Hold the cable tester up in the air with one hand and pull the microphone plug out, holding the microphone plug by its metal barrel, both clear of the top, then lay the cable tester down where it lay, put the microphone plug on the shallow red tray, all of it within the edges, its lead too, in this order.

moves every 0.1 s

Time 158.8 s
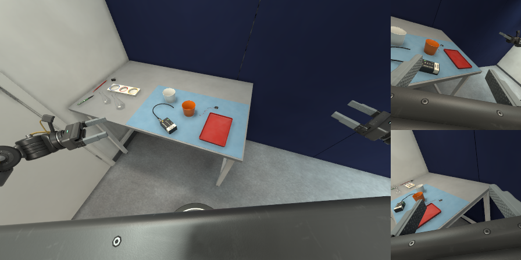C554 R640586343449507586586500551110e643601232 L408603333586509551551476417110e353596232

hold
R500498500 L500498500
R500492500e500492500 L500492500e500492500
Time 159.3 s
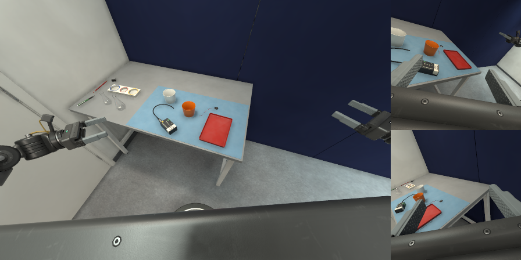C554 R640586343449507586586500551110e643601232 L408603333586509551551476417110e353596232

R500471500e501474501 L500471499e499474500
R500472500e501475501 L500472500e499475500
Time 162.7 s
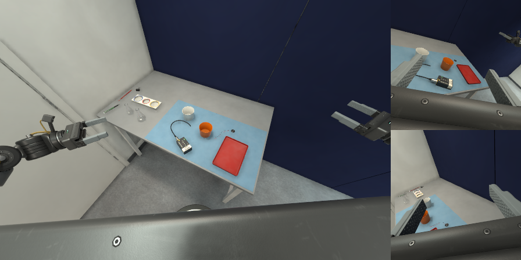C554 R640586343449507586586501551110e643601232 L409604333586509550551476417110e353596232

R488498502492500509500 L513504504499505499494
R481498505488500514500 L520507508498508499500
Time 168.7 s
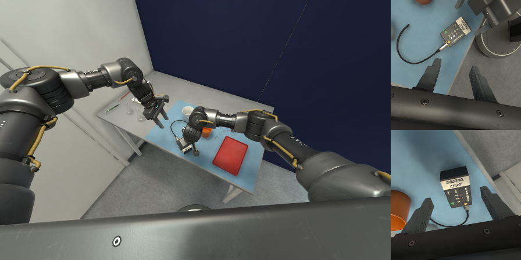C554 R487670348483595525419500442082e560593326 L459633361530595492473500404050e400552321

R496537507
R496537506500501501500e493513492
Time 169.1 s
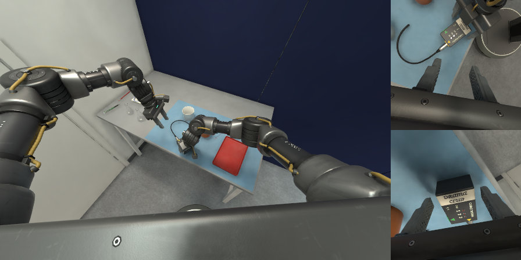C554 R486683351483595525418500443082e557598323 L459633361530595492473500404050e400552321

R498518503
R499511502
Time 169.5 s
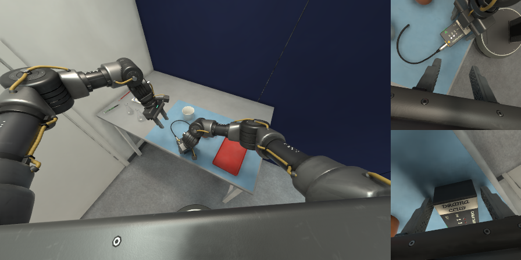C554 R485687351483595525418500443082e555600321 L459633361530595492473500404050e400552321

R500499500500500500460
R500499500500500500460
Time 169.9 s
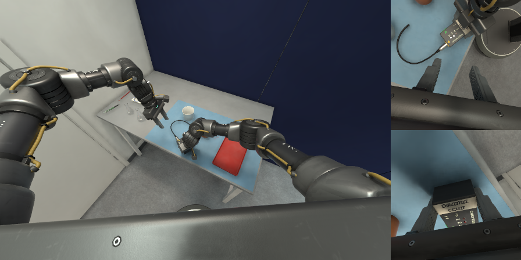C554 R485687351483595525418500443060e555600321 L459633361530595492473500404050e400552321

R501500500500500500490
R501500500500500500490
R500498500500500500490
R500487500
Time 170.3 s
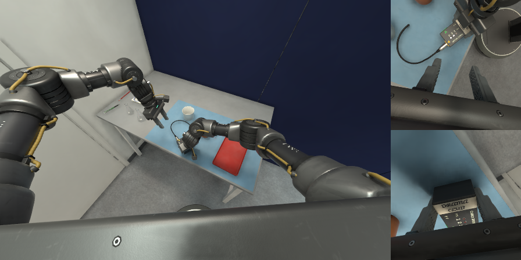C554 R485687351483595525418500443060e555600321 L459633361530595492473500404050e400552321

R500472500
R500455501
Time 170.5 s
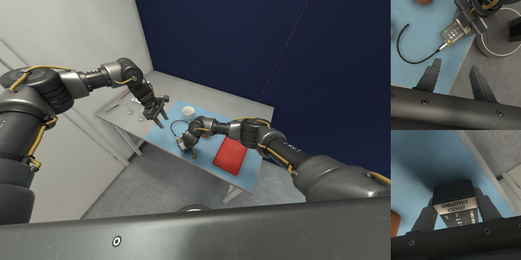C554 R485682351483595525418500443060e556598322 L459633361530595492473500404050e400552321

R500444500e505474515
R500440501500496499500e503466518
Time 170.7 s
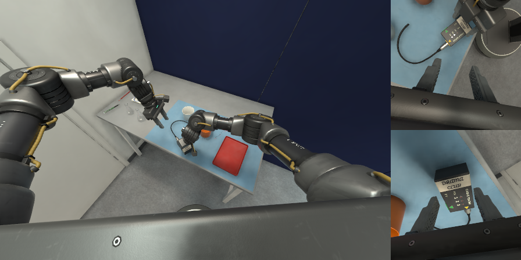C554 R485672351482595525418500443061e558594325 L459633361530595492473500404050e400552321

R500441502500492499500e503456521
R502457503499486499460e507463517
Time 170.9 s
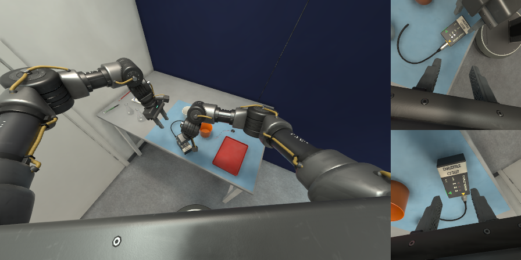C554 R485661352481595525420500440050e558587329 L459634361530595492473500404050e400552321

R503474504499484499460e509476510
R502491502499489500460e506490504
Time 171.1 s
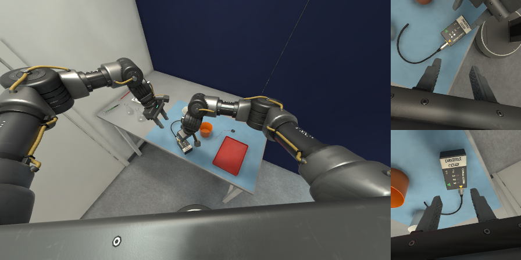C554 R486655352479595522427500432046e560581331 L459633361530595492473500404050e400552321

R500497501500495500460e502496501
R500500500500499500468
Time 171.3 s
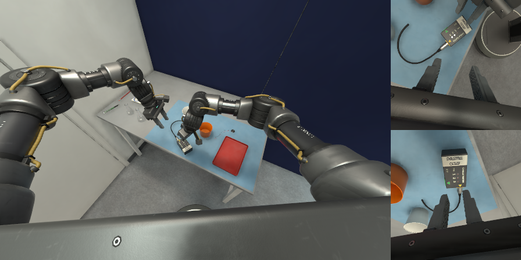C554 R486655353478595521430500429017e560580331 L459634361530595492473500404050e399552321

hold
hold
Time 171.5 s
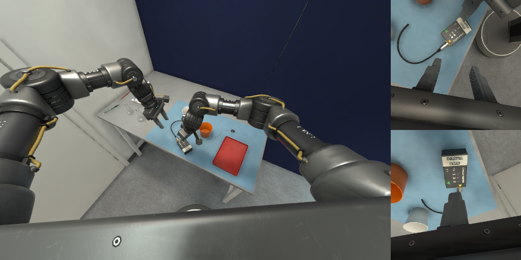C554 R486655353478595521430500428000e560580331 L459634361530595492473500404050e400552321

R502505496500503500540
R504511492500506500540
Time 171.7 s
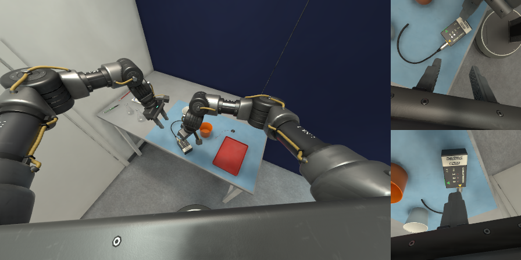C554 R486655353478595521429500429000e561581331 L459634361530595492473500404050e400552321

R506517487500510500540
R506519486500512500540
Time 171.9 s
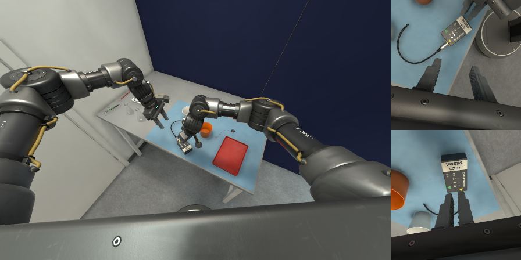C554 R487658350480595523425500433016e561583330 L459634361530595492473500404050e400552321

R505518486500511500540
R504514490501508500540
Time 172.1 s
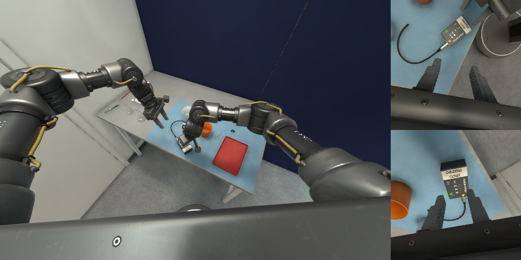C554 R488662348482595524420500440045e561587329 L459634361530595492473500404050e400552321

R503508494501504500537
hold
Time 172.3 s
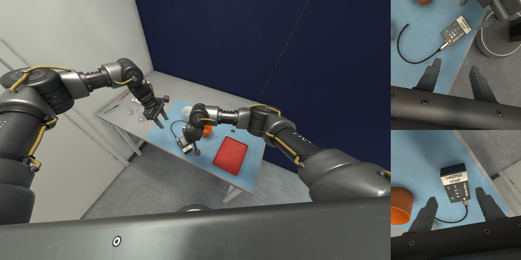C554 R489664346482595525418500442074e561588328 L459634361530595492473500404050e400552321

hold
hold
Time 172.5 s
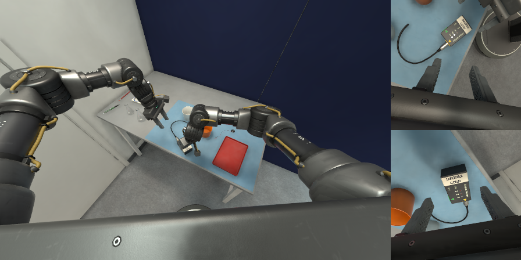C554 R489664346482595525418500442082e561589328 L459634361530595492473500404050e400552321

R499510502
R497521504
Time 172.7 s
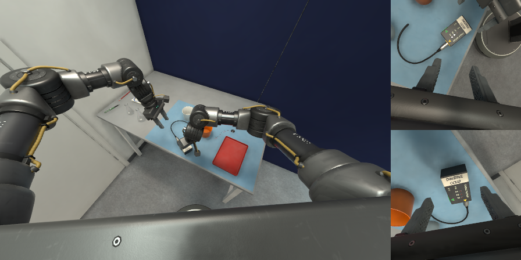C554 R488666347483595525418500442082e561589328 L459634361530595492473500404050e400552321

R496534506
R495539508
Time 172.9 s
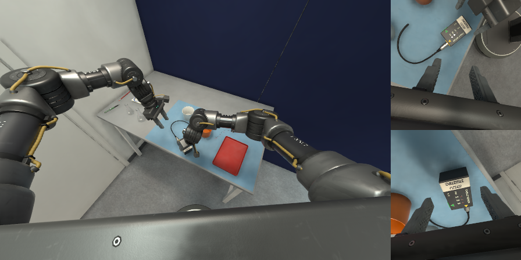C554 R488673348483595525418500443082e560592326 L459634361530595492473500404050e400552321

R495539507
R496533506e491511493
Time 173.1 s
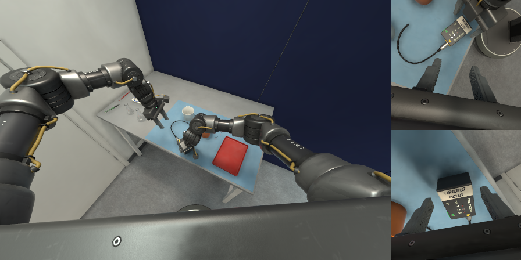C554 R487680349483595525418500442082e558596324 L459634361530595492473500404050e400552321

R497525505
R498519504
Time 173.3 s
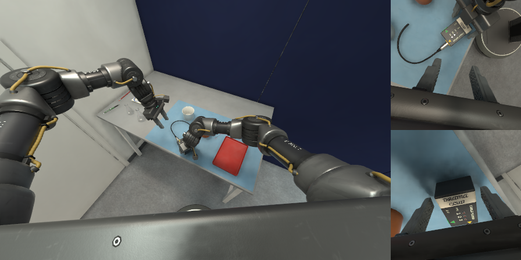C554 R486685350483595525418500442082e557597323 L459634361530595492473500404050e400552321

R498512501
hold
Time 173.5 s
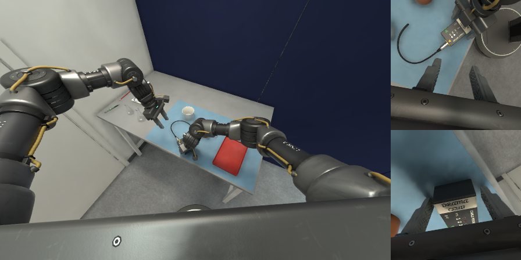C554 R486687351483595525418500442082e556598322 L459634361530595492473500404050e400552321

R500500500500500500500
R500499500500500500460
R500499501500500500460
R500500500500500500460
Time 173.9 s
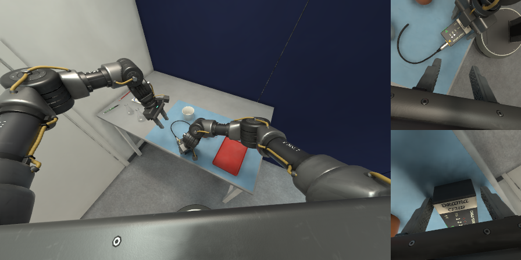C554 R486687351483595525418500442082e556598322 L459634361530595492473500404050e400552321

hold
hold
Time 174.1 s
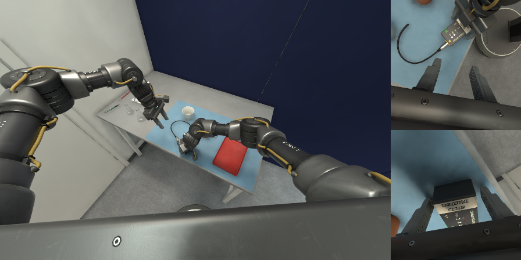C554 R486687351483595525418500442074e556598322 L459634361530595492473500404050e400552321

hold
R500500500500500500460
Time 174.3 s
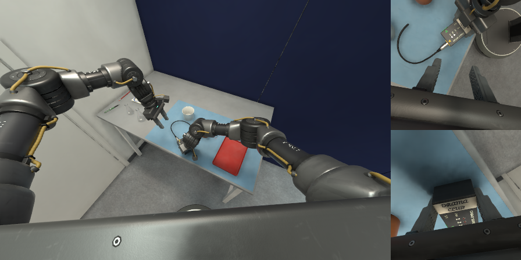C554 R486687351483595525418500442060e556598322 L459634361530595492473500404050e400552321

R500500500500500500490
R500498500500500500490
R500487500500500500490
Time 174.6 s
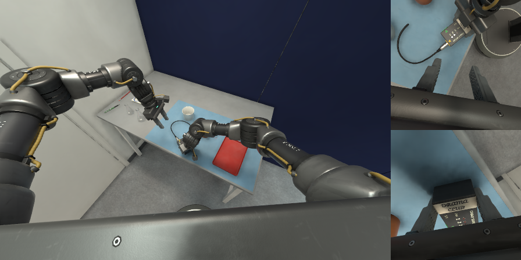C554 R486687351483595525418500442060e556598322 L459634361530595492473500404050e400552321

R500472500
R500455501
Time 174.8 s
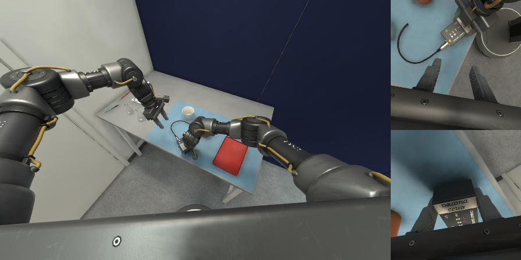C554 R486683350483595525418500442060e556597323 L459634361530595492473500404050e400552321

R500444500500499500500e506473515
R500439501500496500500e505467517
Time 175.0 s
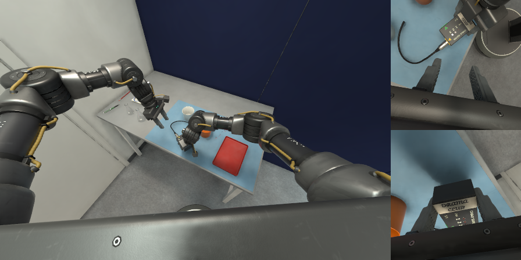C554 R486673351483595525418500442060e558592326 L459634361530595492473500404050e400552321

R499440502500492500500e504459519
R500455503500487500500e507462516
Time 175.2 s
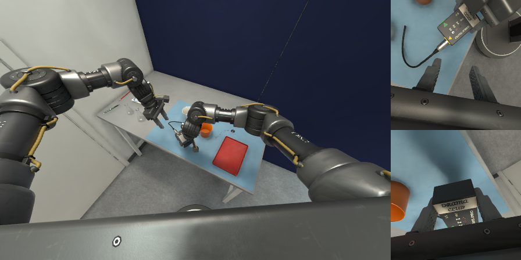C554 R486661351481595524421500439060e559585329 L459634361530595492473500404050e400552321

R501471504500482500500e509472511
R502487505500479500500e511483506
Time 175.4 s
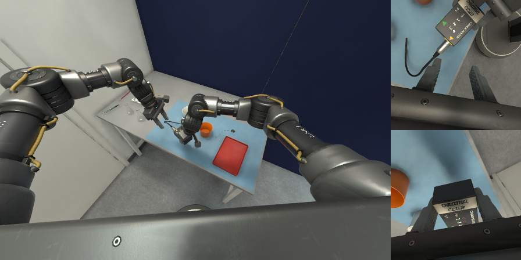C554 R486655352479595522428500430060e560579332 L459634361530595492473500404050e400552321

R502494505500479500500
R502497506500479500500
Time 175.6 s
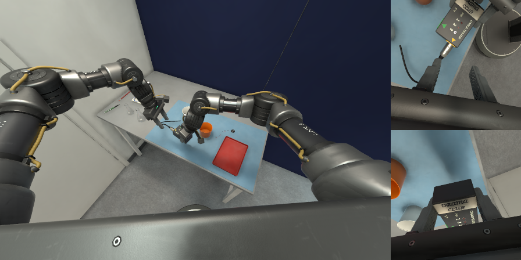C554 R486654353477595518439500421060e562577332 L459634361530595492473500404050e400552321

R502497505500479501500
R501496506501479501500
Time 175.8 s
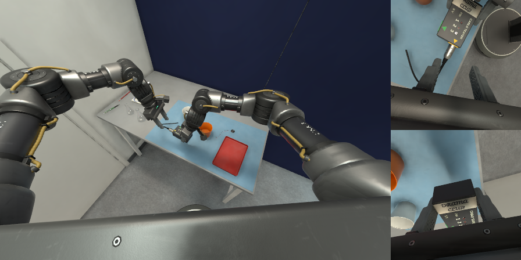C554 R487654354474596515451500413060e563576333 L459634361530595492473500404050e400552321

R502496505501481501500
R502497504501484500500
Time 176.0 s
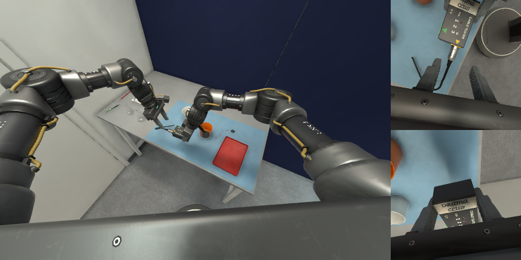C554 R487653355472595512463500407060e564575333 L459634361530595492473500404050e400552321

R502499503500489500500
R500499501500494501500
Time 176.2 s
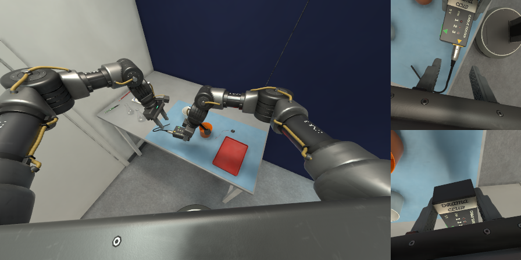C554 R487653355471595509471500404060e564574333 L459634361530595492473500404050e400552321

hold
hold
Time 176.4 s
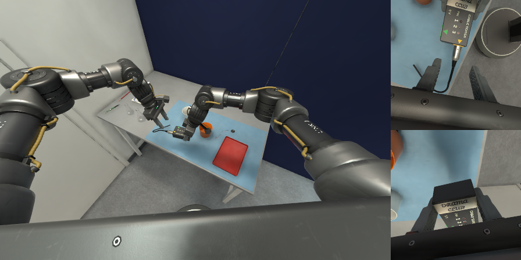C554 R487653356471595508473500404060e565574333 L459634361530595492473500404050e400552321

hold
hold
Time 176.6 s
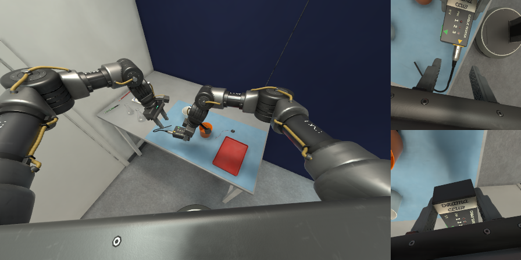C554 R487653356471595508473500404060e565574333 L459634361530595492473500404050e400552321

hold
hold
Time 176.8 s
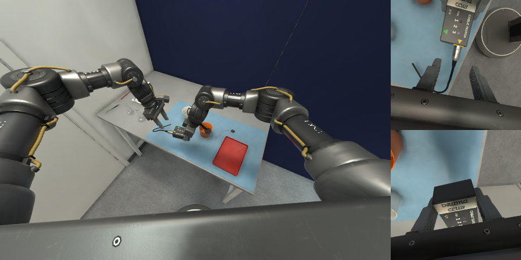C554 R487653356471595508473500404060e565574333 L459634361530595492473500404050e400552321

hold
hold
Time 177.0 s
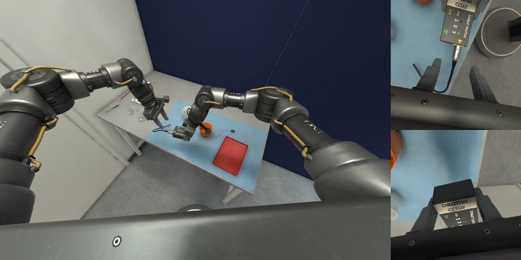C554 R487653356471595508473500404060e565574333 L459634361530595492473500404050e400552321

hold
hold
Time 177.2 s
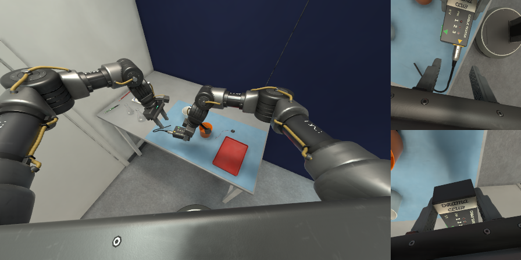C554 R487653356471595508473500404060e565574333 L459634361530595492473500404050e400552321

hold
hold
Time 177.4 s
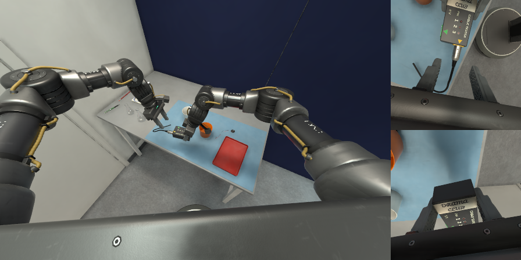C554 R487653356471595508473500404060e565574333 L459634361530595492473500404050e400552321

hold
L503509499500500500497
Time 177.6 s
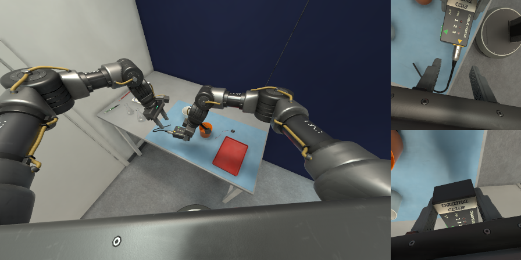C554 R487653356471595508473500404060e565574333 L459634361530595492473500404050e400552321

L507519497500500500495
L510530496
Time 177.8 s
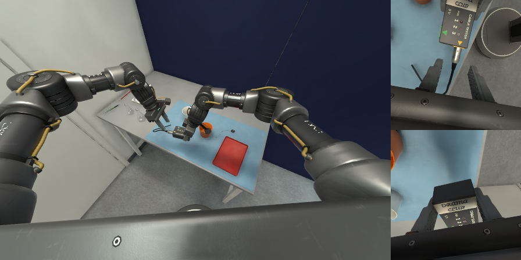C554 R487653356471595509473500404060e565574333 L460638360530595492473500404045e401554321

L512533496
L511531496
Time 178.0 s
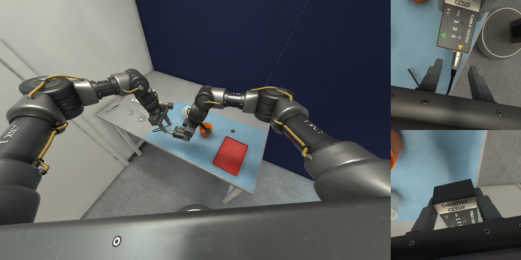C554 R487653356471595508473500404060e565574333 L463645360530595491473500404045e403558322

L508526497501501501495
L506520498
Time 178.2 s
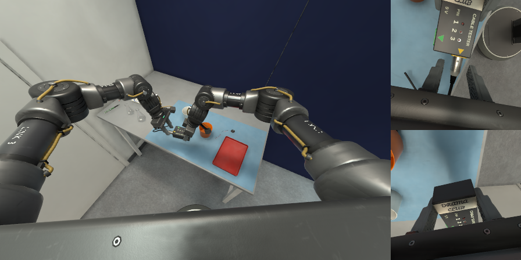C554 R487653356471595508473500404060e565574333 L464650359530595492472500404040e405562322

L505516498
L503510499
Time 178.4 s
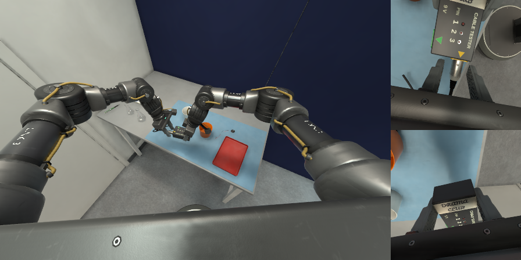C554 R487653356471595508473500404060e565574333 L465653359529595492472500404040e406563322

L502504499
hold
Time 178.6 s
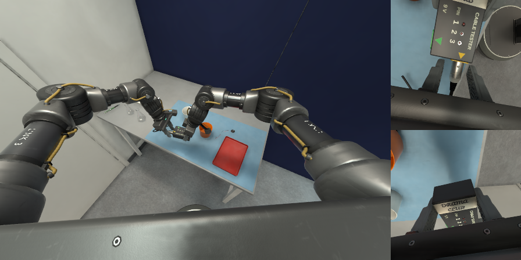C554 R487653356471595508473500404060e565574333 L465653359529595492472500404040e406564322

L500499499500500500460
hold
hold
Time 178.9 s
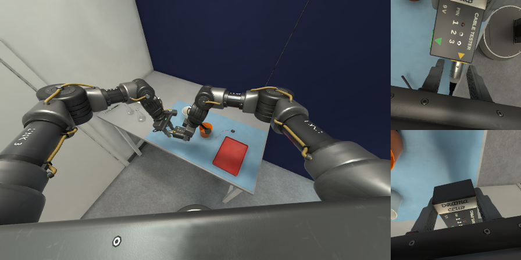C554 R487653356471595508473500404060e565574333 L465653359529595492472500404039e406564322

hold
hold
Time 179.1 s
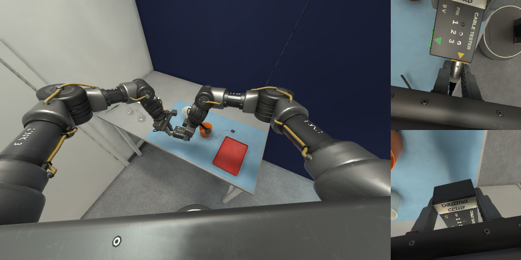C554 R487653356471595509472500404060e565574333 L465653359529595492472500404018e406564322

hold
hold
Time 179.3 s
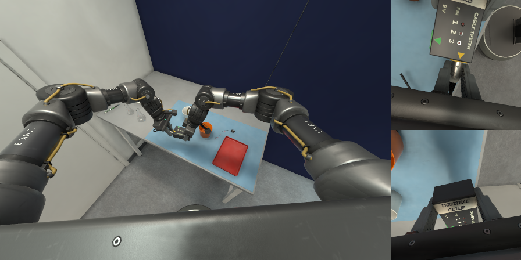C554 R487653356471595509472500404060e565574333 L465653359529595492472500404018e406564322

L495500501
R500499500500499500500 L488500503
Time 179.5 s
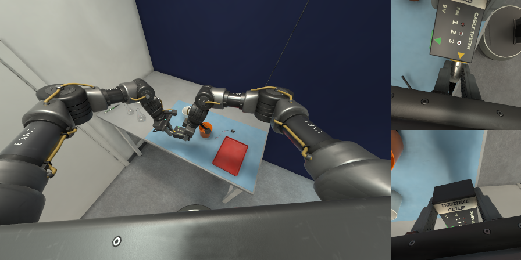C554 R487653356471595509472500404060e564574333 L465653359530595492472500404018e406564322

L479500506
R503499499500499500500 L471500508
